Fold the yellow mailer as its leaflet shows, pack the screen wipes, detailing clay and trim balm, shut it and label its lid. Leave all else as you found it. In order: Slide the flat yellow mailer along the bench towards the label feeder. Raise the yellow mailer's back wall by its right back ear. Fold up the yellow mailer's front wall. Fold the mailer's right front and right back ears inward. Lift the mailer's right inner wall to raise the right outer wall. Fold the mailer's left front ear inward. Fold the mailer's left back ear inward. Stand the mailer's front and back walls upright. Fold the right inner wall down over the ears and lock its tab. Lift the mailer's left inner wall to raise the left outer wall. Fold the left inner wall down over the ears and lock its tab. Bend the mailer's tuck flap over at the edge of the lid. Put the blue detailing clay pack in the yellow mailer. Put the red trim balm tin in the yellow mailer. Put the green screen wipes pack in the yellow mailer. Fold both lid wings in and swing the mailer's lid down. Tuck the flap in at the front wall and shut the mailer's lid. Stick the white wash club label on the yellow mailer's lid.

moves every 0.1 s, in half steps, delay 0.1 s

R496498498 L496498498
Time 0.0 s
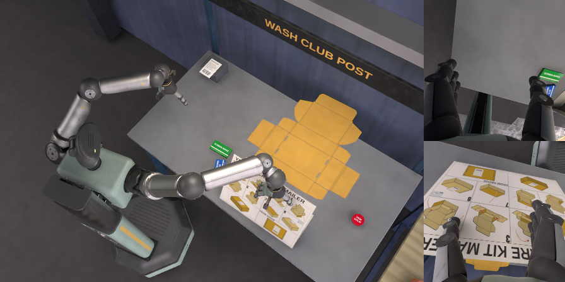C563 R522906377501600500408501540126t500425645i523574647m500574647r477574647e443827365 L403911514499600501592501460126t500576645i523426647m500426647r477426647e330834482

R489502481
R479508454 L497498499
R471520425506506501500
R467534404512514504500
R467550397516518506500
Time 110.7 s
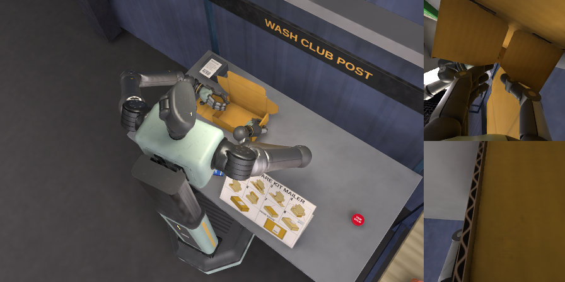C563 R516955491547571552418512557005t500490645i523514641m500513643r477511644e551886413 L468941520581522446547529583021t500521647i523490650m500482647r477482646e360871518

R504520502504500495500
R504520499507500493500
R504520499507498493500
R506520501506498491500r500496499
R506520501508500490500m500497499
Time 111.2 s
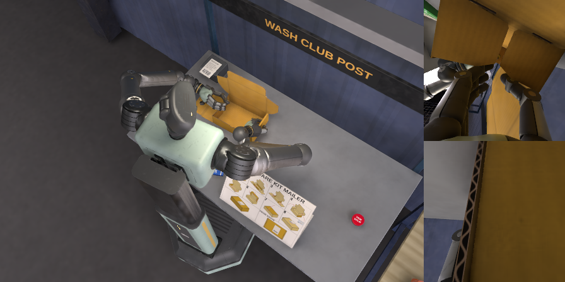C563 R516954491547571553418512556005t500490645i523514642m500513643r477511644e551884417 L468941520581522446547529583021t500520647i523489650m500482647r477482646e360871518

Rr500495498
R506522501
hold
hold
hold
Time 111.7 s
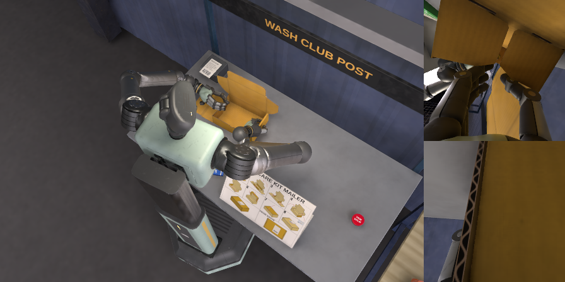C563 R516954491548570553419512557005t500490645i523514642m500513643r477511644e551883418 L468941520581522446547529583021t500520647i523489650m500482647r477482646e360871518

R504522499512500492500
R504522499515500490500
R504524499515498490500
R506524501515500490500
hold
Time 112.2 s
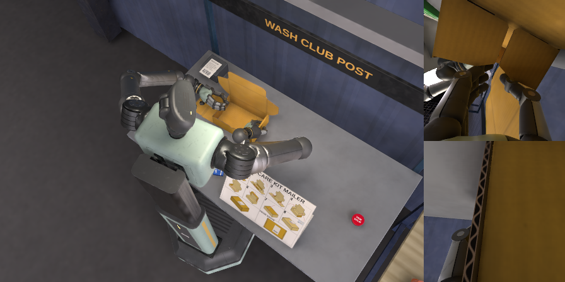C563 R515955486548571551417517553006t500488646i523514642m500511643r477508643e552880421 L468941520582522446547530583019t500519647i523488650m500482647r477482646e360871518

R504498509507502503500m500497499r500497499 L506498498500500500500i500501500
Rt500512496m500497499 Lt500504501
R523484595544504494500i500497501
Rt500510496i500497499m500496498r500497499
Rr500495498 L496506501i500499500
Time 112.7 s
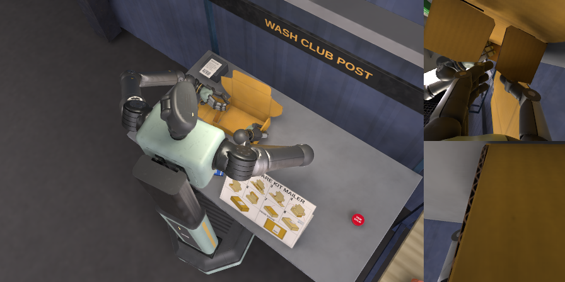C563 R517955486547573550418515555005t500487647i523512641m500510642r477508643e553882417 L469940520581522446547529583019t500519647i523489650m500482647r477482646e360871518

hold
hold
hold
Ri500503499m500503499r500504500
Rr500503499
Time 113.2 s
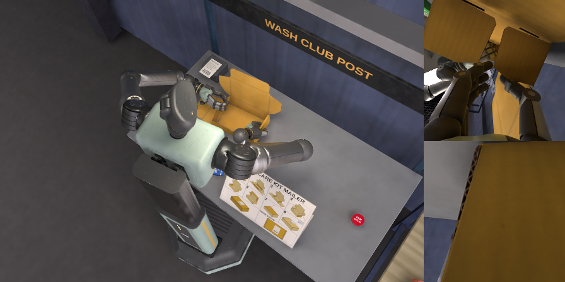C563 R516955487547572551418515555005t500486647i523512640m500510641r477508643e552881419 L469940520581522446547529583020t500519647i523488650m500482647r477482646e359871518

Ri500503499
Ri500504500m500503499r500504500
Ri500505500m500504499r500505501
Ri500505501m500504500r500506502
Ri500506502m500506502
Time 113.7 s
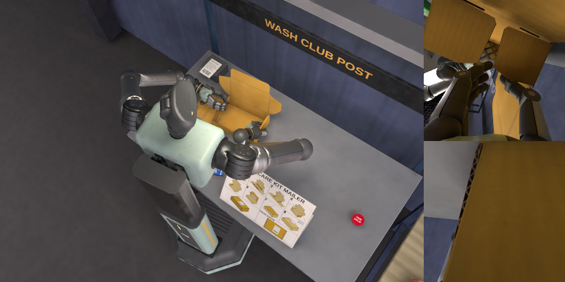C563 R516955487548571551418515555010t500488646i523518640m500515640r477514643e552880420 L469940520581522446547529583020t500519647i523488650m500482647r477482646e359871518

Ri500505502m500503502
Rm500501501
Ri500499500m500499500
Rt500510496i500495499m500498500
Rm500497500
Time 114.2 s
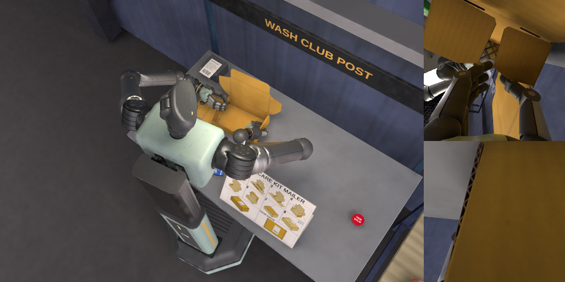C563 R516955487548571552418515555013t500488646i523522641m500518642r477516644e552880420 L469940520581522446547529583020t500519647i523488650m500482647r477482646e359871518

Ri500494498m500496499
Ri500493498m500498500
Rm500499499
Ri500495498
Ri500497498m500501500
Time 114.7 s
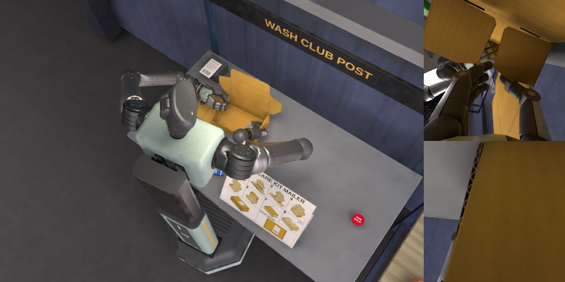C563 R516955487548571552418515555010t500488646i523517640m500516641r477516644e552880420 L469940520581522446547529583020t500519647i523488650m500482647r477482646e359871518

Ri500499499 L499504498t500495498i500499496m500505500r500504500
L503484493t500498497i500495496m500501500r500501500
L510458486498500504500t500503497i500491497m500497500r500497500
Ri500503501 L526452478492496520500t500509498i500488499m500492500r500492500
Rt500507497i500504502 L541466468485488542500t500514499i500487500m500489500r500489500
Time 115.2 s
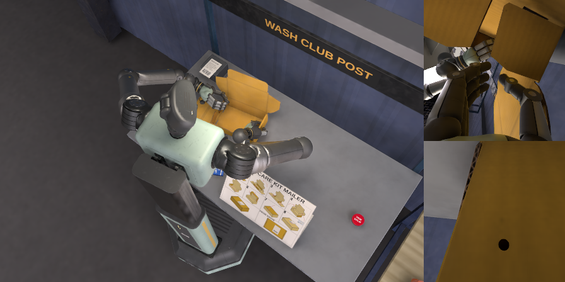C563 R516955487548571552418515555007t500492645i523518640m500517642r477516644e552880421 L471934517581526447544534583021t500520644i523482647m500481647r477481646e356868518

Rt500508496i500505502m500501500 L549478462480484552500t500518499i500488500m500488500r500488500
Ri500502501 L547488463478480556500t500519499i500488500m500488500r500488500
Rt500508497i500499500m500499500 L547490463480476557500t500516500i500490500m500490500r500490500
Rt500508496i500498499m500498500r500499499 L546488461483474557500t500507501r500493500
L546488461484470554500t500500501
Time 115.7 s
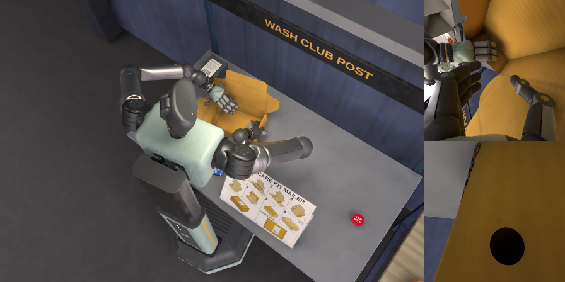C563 R516955487548571552418515555006t500495644i523520641m500519642r477519645e552880421 L484931508569556455501562578057t500541644i523466647m500466647r477466646e364864523

L547488463485468553500
L549490465487464552500e591482521
L551492465490460553500
Ri500499500r500498500 L553496467493458551500
Rt500507496i500498499m500497499r500496500 L555496470494458548500
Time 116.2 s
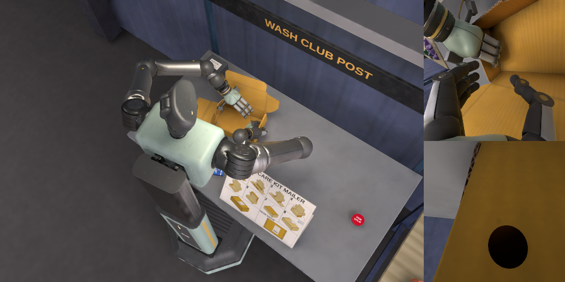C563 R516955487548571552418515555006t500495643i523520641m500519642r477519644e552880421 L497929499549581468445557561056t500538645i523465647m500465647r477464646e389860527

Rt500508496i500497499m500495498 L559510472497466536500
Ri500496499m500494498 L565526475500478522500
Rt500509496i500496499m500494498r500494499 L546542483500490510500
Ri500496498m500494498r500494498 L520548491
Rt500509495m500494498r500494498 L504534495
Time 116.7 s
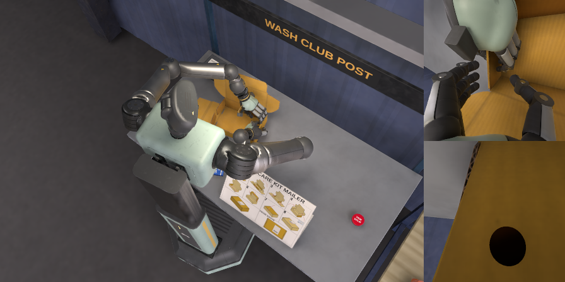C563 R517955487547571552418515555005t500495644i523518640m500518642r477518645e552880421 L510938494537589475425545548056t500538645i523465647m500465647r477464646e411862522

L499514498
L497500499
hold
hold
hold
hold
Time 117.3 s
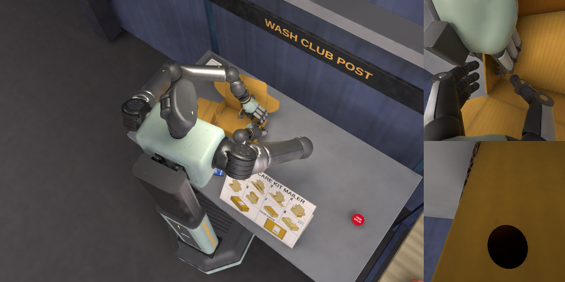C563 R516955487548571552418515555005t500495644i523518640m500517642r477517645e552880421 L510940494538589474425545548056t500538645i523465647m500465647r477464646e411863521

L496498501
hold
hold
hold
L489504498500488500500
L481512501500478500500
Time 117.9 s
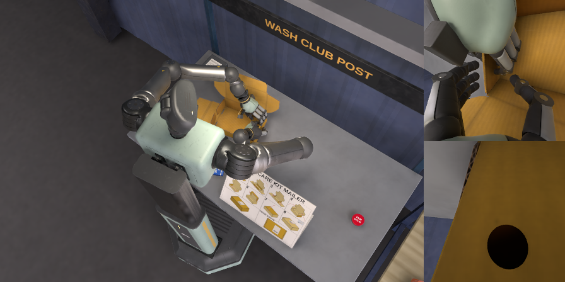C563 R516955487547571552418515555005t500495644i523518640m500517642r477517645e552880421 L509940494538589476423545546056t500538645i523465647m500465647r477464646e409864522

L484514501500484500500
L493514500
L497512499
L496510498
L496514498
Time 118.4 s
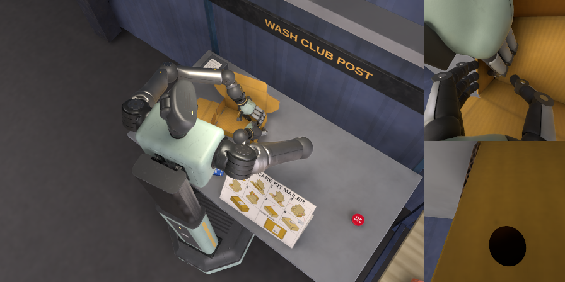C563 R516955487548571552418515555005t500495644i523518640m500517642r477517645e552880421 L508943495541589478421546540057t500538645i523464647m500464647r477463646e406866521

L496516498501500502500
L494518499
L494520499r500502500
hold
Li500503500m500503500r500504500
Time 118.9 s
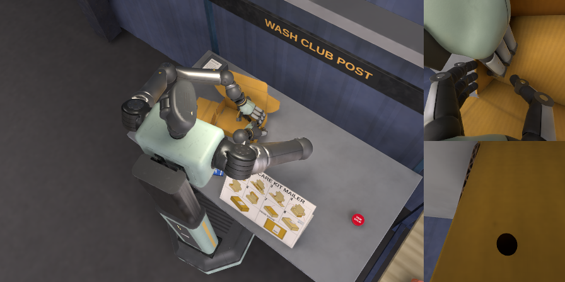C563 R516955487548570553418515555005t500495644i523518640m500517642r477517645e552880421 L507944495542588478422548540059t500538645i523462646m500461646r477461646e405867521

Lm500504501r500505501
Li500504501
L496514498t500498501i500503501m500503501r500503501e516494499
L496504498t500495500i500505500m500505500r500505500
L496488498i500505500m500505500
L493460500t500495500i500505500m500505500r500505500
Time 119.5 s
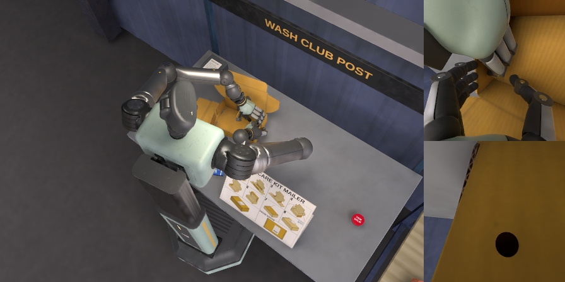C563 R516955487548571552418515555005t500495644i523518640m500517642r477517645e552880421 L507943495542588478421547540055t500536645i523463647m500463647r477463647e405866522

L483434504i500505500m500505500r500505500
L460426508502504496500t500498500i500501500m500501500r500501500
L439432510502512489500t500491498i500505499m500505499r500505499
L437452511505524475500t500499500i500502500m500502500r500503500
L443474509507536464500t500495499i500503500m500503500
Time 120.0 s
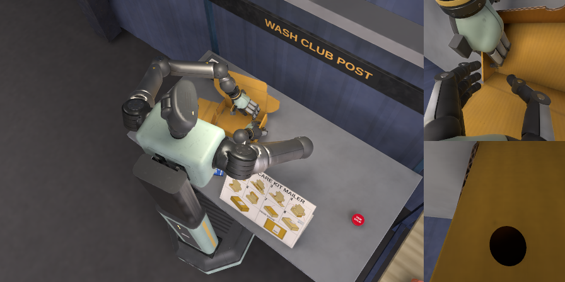C563 R516955487548571553418515555005t500495644i523518640m500517642r477517645e552880422 L498927497545586478427550546043t500530644i523469646m500469646r477469646e390859527

L447488511511540456500t500503501i500500501m500500501
L448494516514540452500
L449502517515536451500e392508476
L447510519517534450500
L450518519520530451500
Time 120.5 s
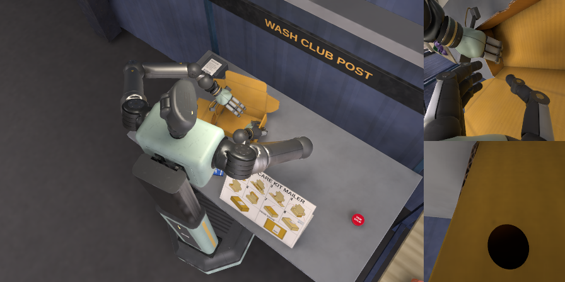C563 R516955487548570553418515554005t500495644i523518640m500517642r477517645e552880421 L484924501568566467473564572044t500531645i523470647m500470647r477470647e359862522

L452522522523528448500
L454524521525526447500
L456524520526522449500
L456526517527520448500
L456524517527516450500
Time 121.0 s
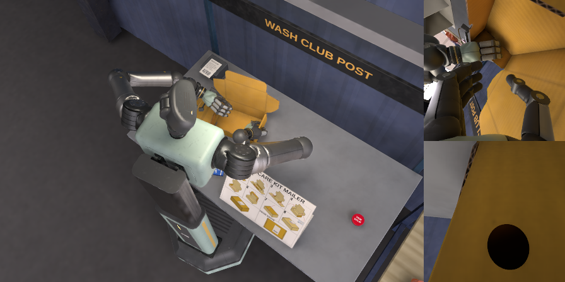C563 R516955487548570553418515554005t500495644i523518640m500517642r477517645e552880421 L472930507584537460521547586044t500531645i523470647m500470647r477470647e345866514

L457522519518510466500
L461520517510504483500
L477522508
L493524500
L501522497
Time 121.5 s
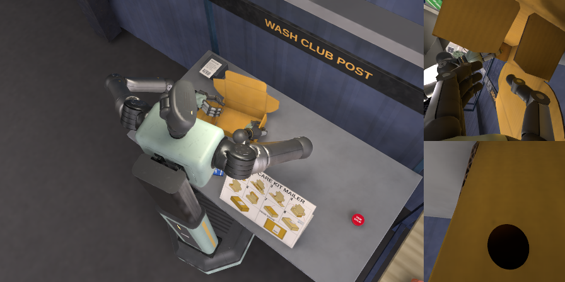C563 R516955487548570553418515554005t500495644i523518640m500517642r477517645e552880421 L462936511588523458535530589044t500531645i523470647m500470647r477470647e344869511

L501516497500500500500
L501512497
L501510497
Lm500500499
L498508497
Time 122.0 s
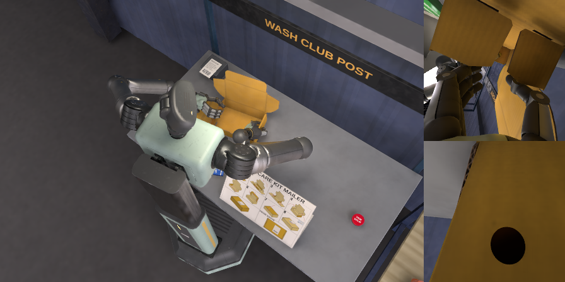C563 R516955487548570553418515555005t500495644i523518640m500517642r477517645e552880421 L463939511588523458535529589043t500530645i523470647m500470647r477470647e345871511

Lt500502500
Lt500503500
Lt500502500i500509499m500509500r500508500
Lt500487500i500512499m500511500r500511500
Lt500484500m500511500r500511500
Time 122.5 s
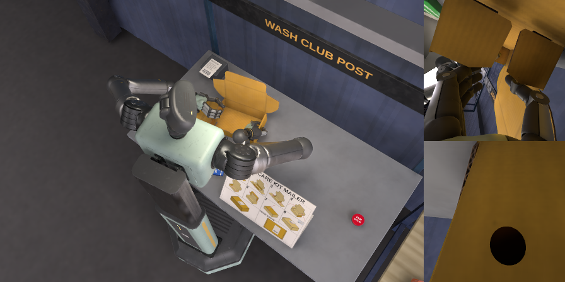C563 R516955487548571552418515555005t500495644i523518640m500517642r477517645e552880421 L463939511588523458535529589039t500529645i523473647m500473646r477473647e345871511

hold
Lt500490499i500503500r500503500
Lt500494499
Lt500496500i500502501
Li500503501
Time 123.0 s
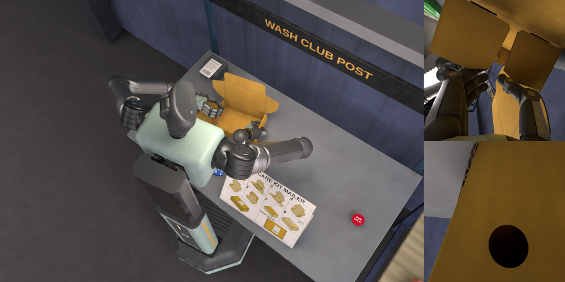C563 R516955487548570553418515554005t500495644i523518640m500517642r477517645e552880421 L463940511588523458535530589014t500514644i523482646m500482646r477482647e345871511

L501500497
hold
hold
Rt500494500i500501501m500499500r500499499 Li500501499
Rt500495499i500502502
Rr500498499
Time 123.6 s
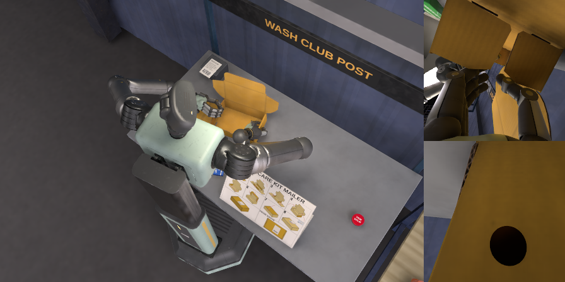C563 R516955487548571553417515554007t500493644i523518640m500517642r477517645e552880421 L463940511588523458535530589012t500512645i523483647m500482646r477482647e345871511

Rt500496499i500501501
Rt500494501i500500499m500498500r500497499
Rt500496501i500499499
hold
hold
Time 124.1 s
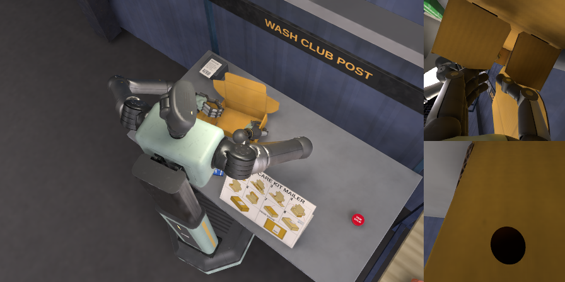C563 R516955487548570553417515554013t500487643i523519640m500517642r477516644e552880421 L463940511588523458535530589012t500512645i523483647m500482646r477482647e345871511

hold
L502504499
L500506500
L500508500i500499500
L501510502
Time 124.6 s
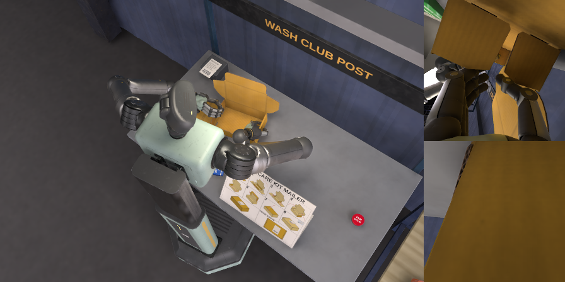C563 R516955487548570553417515555013t500486644i523519640m500517642r477516644e552880421 L463940511588523458535530589011t500510644i523482647m500482646r477482647e346871511

Li500498499
hold
Li500501499
Li500502500
Lt500505500i500509500m500507500r500507500
Lt500508500i500508501
Lt500511500
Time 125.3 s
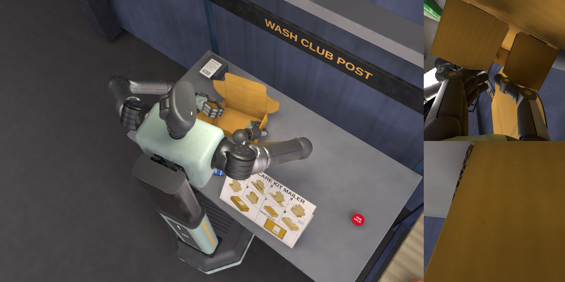C563 R516955487548570553418515555013t500486644i523519640m500517642r477516644e552880421 L463941512588523458535530589006t500508643i523484646m500484646r477484647e346871511

Lt500514501i500504501
Lt500515502i500504500
Lt500513504i500504500
hold
hold
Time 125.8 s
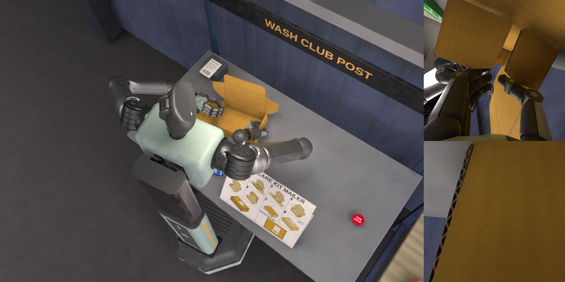C563 R516955487548570553418515555013t500486644i523519640m500517642r477516644e552880421 L463941511588523458535529589012t500518643i523488648m500488646r477489647e346871511

hold
hold
R504496502
R507494503500498500500
R501490502498486494500 Lt500490499
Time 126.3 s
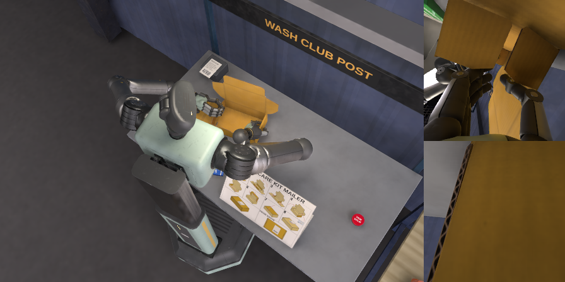C563 R517954488547570553417515554013t500486644i523519640m500517642r477516644e552881419 L463941512588523458535529589014t500520645i523490648m500488646r477489647e346871511

R495490496498476489500 Lt500483497
R496492498504482499500t500500501m500500499r500501501 L499508498t500480496
R502496499509494510500 Lt500480495
R504498495508498509500t500502501i500498499 Lt500486495
R501500494i500497499r500501500 Lt500496498
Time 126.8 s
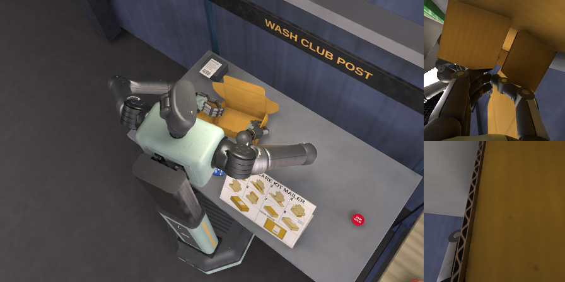C563 R517953488540568561411513544013t500486645i523520641m500517642r477516645e556880412 L463941512588523458535530589000t500500641i523490648m500486647r477489647e346872511

Rt500501500i500496498
Ri500495498 Lt500515503
Rt500501499i500495498 Lt500518503
Rt500502498i500495499 Lt500518503
Lt500519503
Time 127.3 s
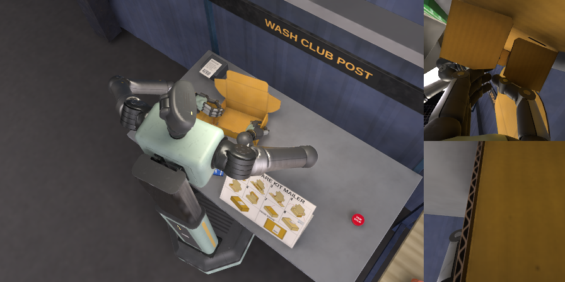C563 R516953488540568561411513544013t500486645i523517640m500517642r477517644e556880411 L463941511588523457535530589002t500508642i523491647m500488646r477489647e346872511

Rt500503497i500498500 Lt500522503m500501500
Rt500504497i500500501 Lt500522504
hold
hold
hold
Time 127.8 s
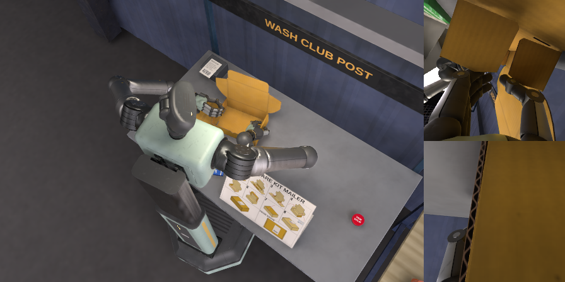C563 R516953488540568561411513544014t500486643i523518641m500517642r477517644e556880411 L463940511588523458535529589013t500519643i523491647m500489646r477489647e346871511

L499508503508500494500
L499504503519500489500
L499502498523500487500t500505502
L497500495521500488500t500497500
L497500492513500491500t500495500
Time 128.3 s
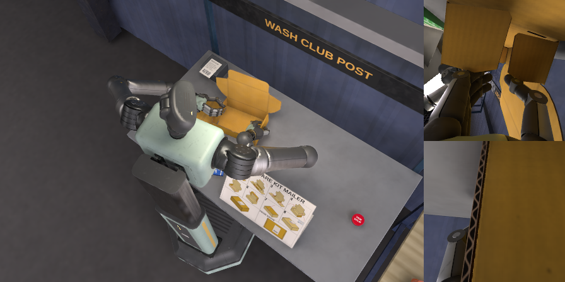C563 R516953488540569561411513544013t500486643i523518641m500517642r477517644e556880411 L463940512589522461537513592021t500527646i523492647m500489646r477489647e344871510

Lt500496500
hold
hold
Lt500511499
hold
hold
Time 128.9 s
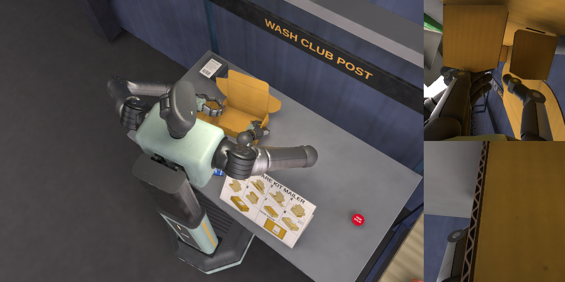C563 R516953488540569561411513544013t500486643i523518641m500517642r477517644e556880411 L463940511590522461537511592023t500529645i523492647m500489646r477489647e344871510

Lt500505500
hold
hold
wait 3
L501506497491500504500
L502510499482500510500
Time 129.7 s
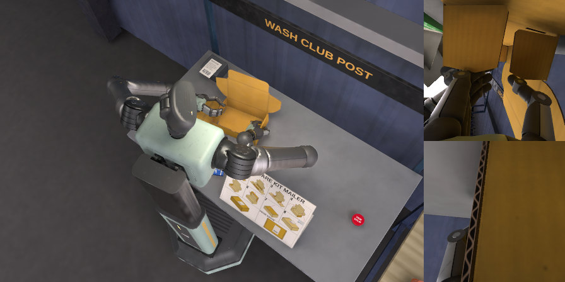C563 R516953488540569561411513544013t500486643i523518641m500517642r477517644e556880411 L463940511589522460537514592028t500534645i523492647m500489646r477489647e344871510

L503508501482498510500
L500510500484498508500t500501500
Lt500505500
Lt500509500
Lt500513500
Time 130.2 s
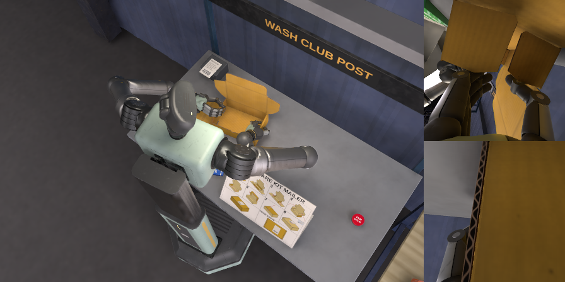C563 R516953488540568561411513544013t500486643i523518641m500517642r477517644e556880411 L463940511588523459536525590024t500530644i523491647m500489646r477489647e345871511

Lt500517501
Lt500515501
Lt500502502
Lt500498502
Li501501500
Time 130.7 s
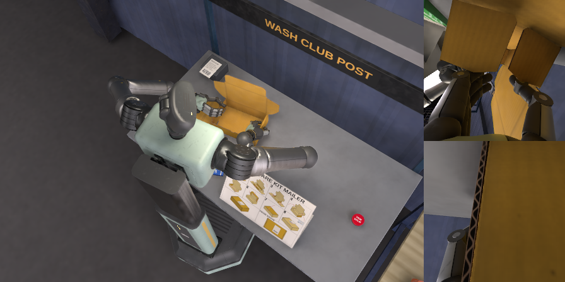C563 R516953488540569561411513544013t500486643i523518641m500517642r477517644e556880411 L463940511588523459536524590029t500535645i523491647m500489646r477489647e345871511

Lt500501501
Lt500503501i500502499
hold
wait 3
R500498500502500503500
R500498500504500507500
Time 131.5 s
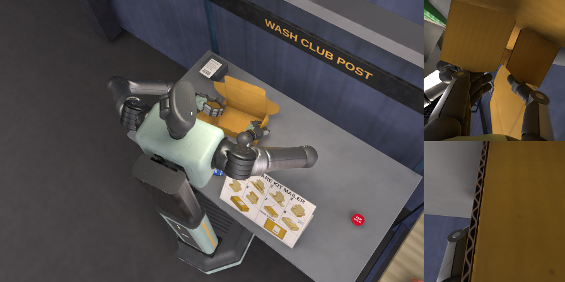C563 R516953488540569561411512544013t500486643i523518641m500517642r477517644e556881410 L463940512588523459536524590027t500534647i523492647m500489646r477489647e345871511

R501498497506498508500
R501498497506498508500
R502500499
R500504500
R500506500503500498500
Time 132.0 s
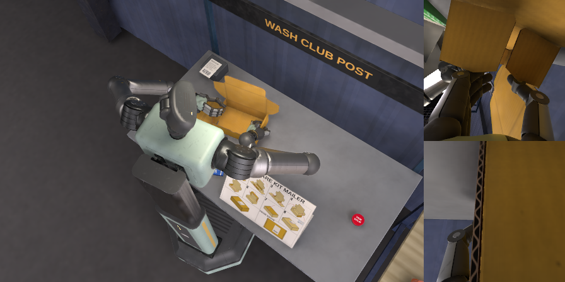C563 R517953488536569563411506545013t500486643i523518641m500517642r477517644e558881403 L463940511588523459536524590027t500534647i523492647m500489646r477489647e345871511

R500506500
R500510500506498498500t500501502i500501499
R501512502t500504501i500502499
R503512501505500497500t500504501i500503499
Rt500504501i500502499
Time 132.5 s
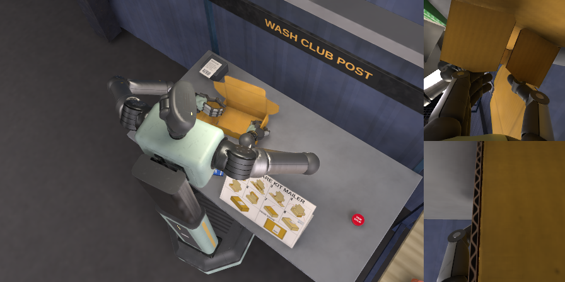C563 R516953488536568564411505545014t500486645i523520641m500517642r477517644e557881404 L463940511588523459536524590028t500534647i523492647m500489646r477489647e346872511

Rt500504501i500500499
Rt500505500i500498499m500500501
Rt500505498i500497500m500499501
R501512502t500505497
R501514502t500502498i500497501
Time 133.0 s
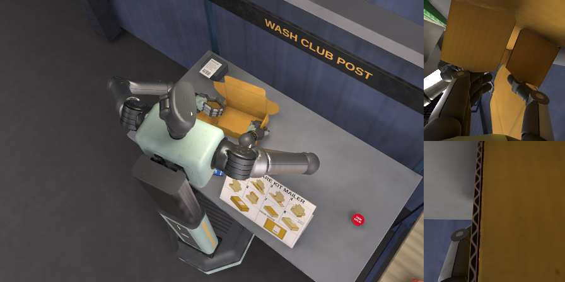C563 R517953488536568564411505545013t500487646i523520640m500517642r477517644e557881404 L463940511588523459536524590028t500534647i523492647m500489646r477489647e346872511

R502516503508498497500t500500498i500497501
R502518503509498496500t500499498i500497501m500500499
Ri500497500
Rt500503497i500498499
Rt500506497i500500498
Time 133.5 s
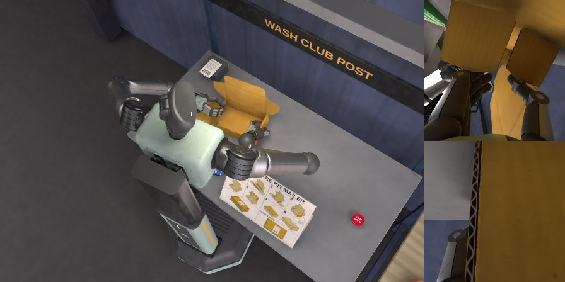C563 R516954488535568564411504544015t500484644i523517641m500517642r477517644e558881404 L463940511588523459536524590028t500534647i523492647m500489646r477489647e346872511

Rt500509497i500502499
Rt500507499i500497501m500497501r500497501
Rt500506500i500497501
Rt500505501i500497501
Ri500497501m500497501r500497501
